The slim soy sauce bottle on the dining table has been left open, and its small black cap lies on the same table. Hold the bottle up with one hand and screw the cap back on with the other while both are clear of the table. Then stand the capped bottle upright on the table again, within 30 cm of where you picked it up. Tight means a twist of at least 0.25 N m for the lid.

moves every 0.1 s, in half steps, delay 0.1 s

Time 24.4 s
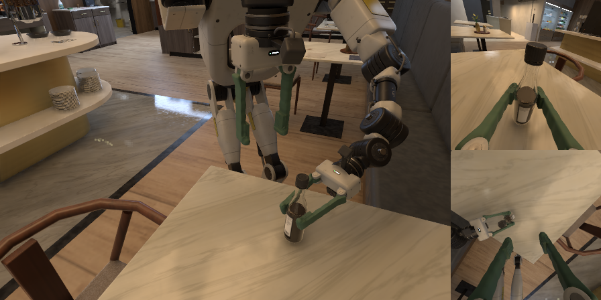C533 R515560355502600500408502462062e455463394 L535615355419534453450502587039e625559459

hold
L500500500
hold
L500500500500500500540
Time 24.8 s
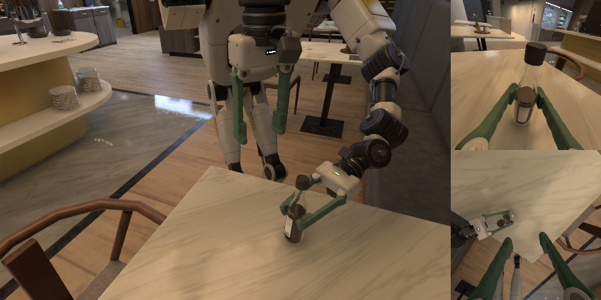C533 R515560355502600501408502462062e455463394 L535616355419534452450502587039e625559458

L500500500500500502540
L500500500500500500540
L498500500500500500540
L500500500500500500540
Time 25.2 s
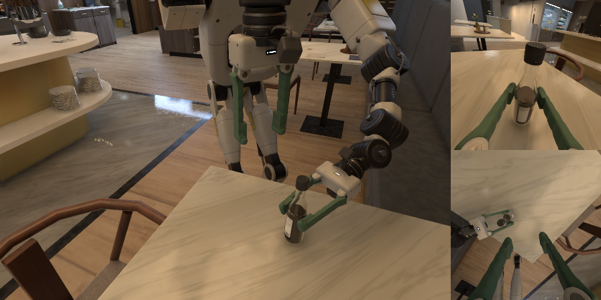C533 R515560355502600501408502462062e455463394 L535616355419534453450502587052e625559458

hold
hold
hold
L505498503
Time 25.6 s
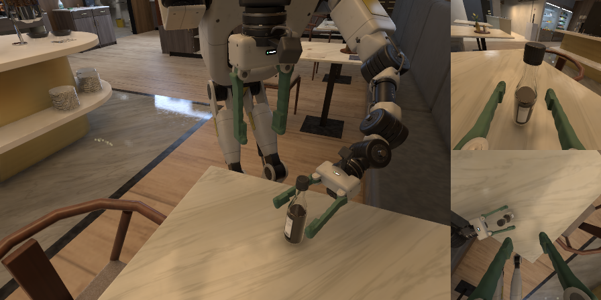C533 R515560355502600501408502462062e455463394 L535616355419534453450502587092e624559458

L512494508
L526488515
L542480526
L556474533
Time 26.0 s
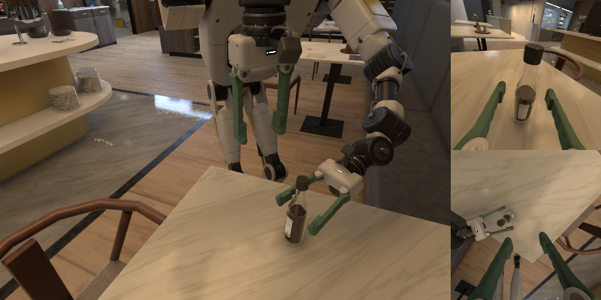C533 R515560355502600501408502462062e455463394 L539614357419534452450502587092e632560462

L561470536
L559468537
L558466533
L549468529
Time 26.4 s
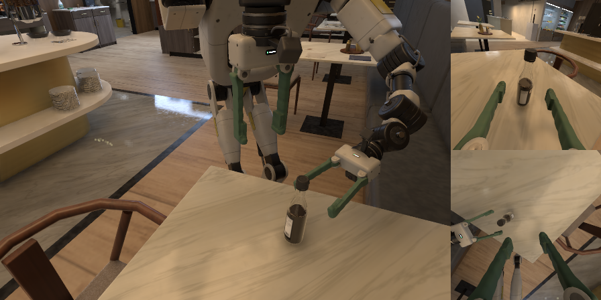C533 R515560355502600501408502462062e455463394 L550608364419534452450502586092e644560468

L535478521
L519488510
L507496503
hold
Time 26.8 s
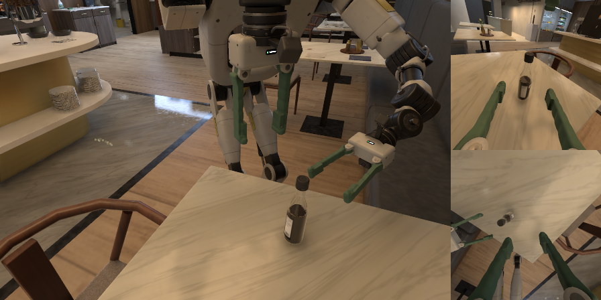C533 R515560355502600501408502462062e455463394 L559603369419534452450502587092e652559474

L500500500
hold
hold
hold
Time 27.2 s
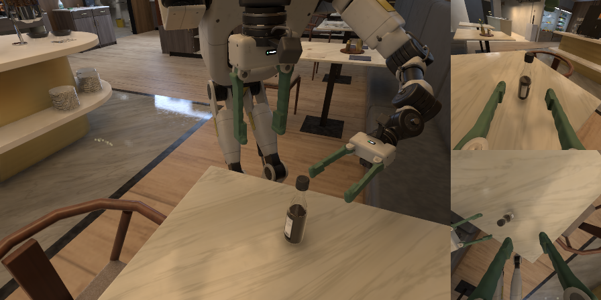C533 R515560355502600501408502462062e455463394 L559603369419534453450502587092e652559474

hold
hold
hold
hold
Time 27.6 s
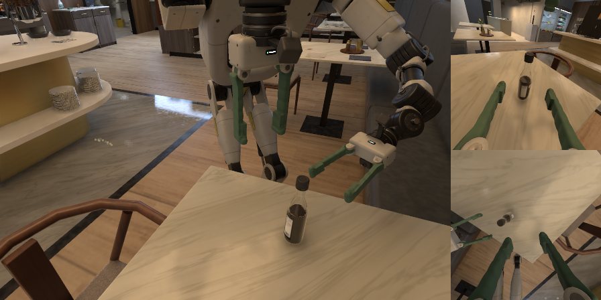C533 R515560355502600501408502462062e455463394 L559603369419534453450502587092e652559474

done
